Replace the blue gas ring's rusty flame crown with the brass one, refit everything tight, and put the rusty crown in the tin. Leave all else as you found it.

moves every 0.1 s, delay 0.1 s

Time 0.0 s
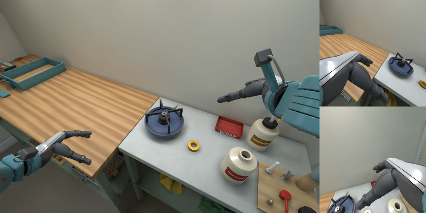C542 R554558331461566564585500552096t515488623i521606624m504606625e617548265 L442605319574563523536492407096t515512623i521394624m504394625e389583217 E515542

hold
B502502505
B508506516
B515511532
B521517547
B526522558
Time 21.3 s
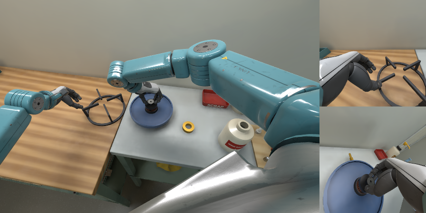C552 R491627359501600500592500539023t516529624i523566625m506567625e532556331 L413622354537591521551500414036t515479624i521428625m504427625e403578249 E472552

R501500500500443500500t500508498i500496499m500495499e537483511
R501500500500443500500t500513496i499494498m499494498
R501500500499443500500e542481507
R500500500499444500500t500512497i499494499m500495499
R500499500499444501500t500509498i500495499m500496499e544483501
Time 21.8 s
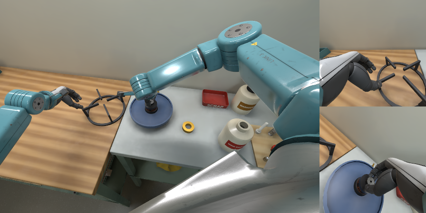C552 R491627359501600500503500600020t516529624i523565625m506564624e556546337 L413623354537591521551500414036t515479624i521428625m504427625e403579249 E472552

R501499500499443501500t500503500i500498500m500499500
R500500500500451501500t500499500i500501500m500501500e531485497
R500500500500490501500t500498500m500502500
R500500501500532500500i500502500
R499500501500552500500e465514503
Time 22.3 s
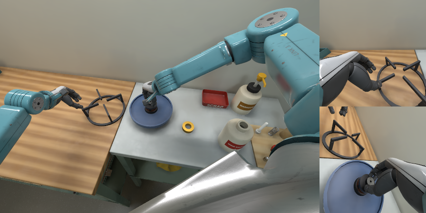C552 R491627359500600499464501593025t516527624i524566625m506566625e564543337 L413622354537591522551500414036t515479624i521428625m504427625e403579250 E472552

R499500501500557500500
R500499500501558500500
R501500499501558499500e456516495
R500500500500557499500
R499500500500557499500t499500500i500497500m500498500
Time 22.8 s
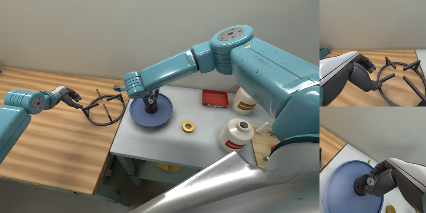C552 R491627359500600500554500584026t516526624i524568625m506566625e547550336 L413622354536591522551500414036t515479624i521428625m504427625e403578249 E472552

R500500500500557499500t499503500i500498500m500499500e462516487
R500500499500549499500t499507499i500496499m500497499
R500499499501510500500t501513497i499495498m500495498
R501500500501467500500t501513497i499495498
R501500501500447500500i499494499m500495499e533483513
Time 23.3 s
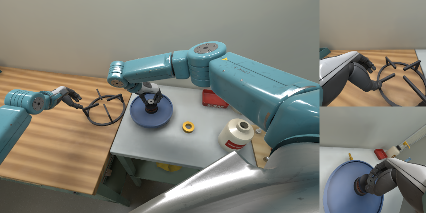C552 R491627359500600500588500548021t515529624i523565625m506564624e536556333 L413623354537591521551500414036t515479624i521428625m504427625e403579249 E472552

R501500501500444500500
R500500501500443500500
R500500501499443500500e542483506
R500500501499443500500
R500500501500442500500t501509498i500496499m500497499e543481501
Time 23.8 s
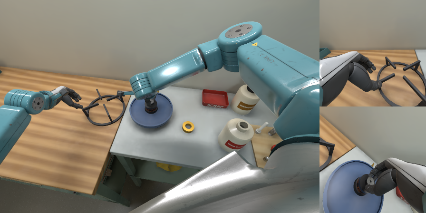C552 R491627359501600499503501600020t515529624i523564625m506563625e556547337 L413622354537591522551500414036t515479624i521428625m504427625e403578250 E472552

R500500500500442501500t500503500i500499500m500499500
R500500500500451501500t500499500i500501500m500501500
R500500500500490501500t500499500i500502500m500502500
R499500500500531500500t500498500i500502500m500503500e480508502
R498500500500552500500t500498500i500503500m500503500
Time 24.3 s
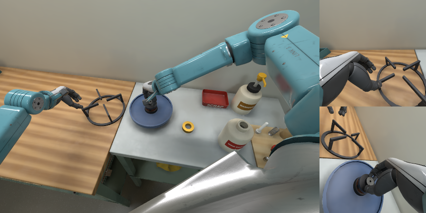C552 R491627359500600500456500590024t515527624i524566625m506565625e568542336 L413622354536591521551500414036t515479624i521428625m504427625e402579249 E472552

R499500500500557500500e457515501
R501500500500557500500
R501499500501557499500m500501500e455516495
R500500500501557499500m500501500
R499500500500557499500t500504500i500497500m500498501e459516490
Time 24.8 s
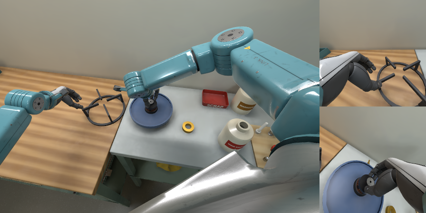C552 R491627360500600500563500578028t515525625i524569626m506568625e543553335 L413623354537591522551500414036t515479624i521428625m504427625e403579250 E472552

R500500499500557499500i500498499m500499500
R500500499500549499500t501508498i500496499m500497499
R501500500500510500500t501511497i499495499m500496498
R501500501501467500500t501513496i499495499m500495498e520489508
R502499501501447500500i499495499
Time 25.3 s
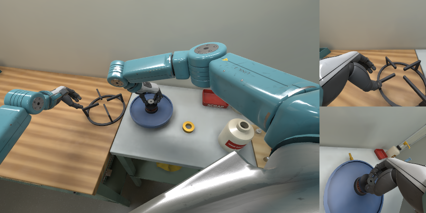C552 R491627359500600500588500548021t515529624i523565625m506565624e535556333 L413622354537591522551500414036t515479624i521428625m504427625e403578249 E472552

R501500501500443500500m500495499
R501500501500443500500e541482510
R501499501500443500500m500496499
R501499501499442500500e545482504
R501499501499442500500t500509498i500497499m500497499
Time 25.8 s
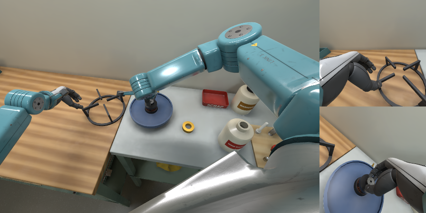C552 R491627359500600499503501600021t515529624i523564625m506564625e556547337 L413622354537591522551500414036t515479624i521428625m504427625e403579250 E472552

R501500500500442500500t500503500i500499500m500499500e541483498
R500500500500450501500t500499500i500501500m500501500
R500499500500489501500t500499500i500502500m500502500
R500500501500531500500t500498500i500502500m500502500e483509502
R499500500500551500500m500502500
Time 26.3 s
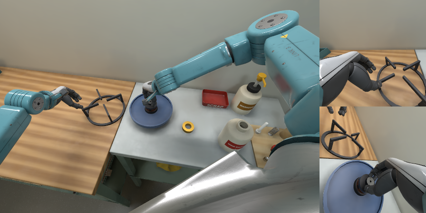C552 R491627359500600499465501594025t516527624i524566625m506566625e565544337 L413622354537591521551500414036t515479624i521428625m504427625e403579249 E472552

R499500500501556500500e458515501
R500500500501557499500
R500499500501557499500e455515495
R500500499500556499500t500501499
R500500499500556500500t500504500i500499501m500498501
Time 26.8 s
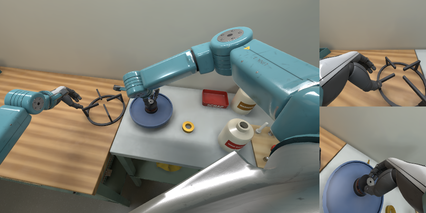C552 R491627359500600500563500577027t515526624i524567625m506567625e543552335 L413622354537591522551500414036t515479624i521428625m504427625e403579249 E472552

R500500499500556500500t500503499i500501500m501500500e463515488
R500500500500552499500t500507499i500498499m500498499
R500500500501533499500t501511497i500496498m500497498
Rt501512497i499495499m500495498
R501500501500501500500i499495499m500496499
